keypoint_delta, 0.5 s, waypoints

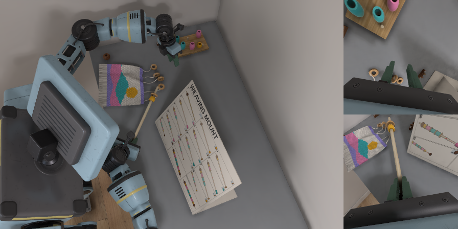R -111 1393 550, 27 71 65, 93 -1 -38, 9. L 53 1363 916, 22 96 -15, 58 -26 -78, 33. Base. Camera 1440, 3 90 43, 100 -3 0

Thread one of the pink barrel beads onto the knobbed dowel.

R500500500509499496491500503 L509508538537490524562482539 B500500500
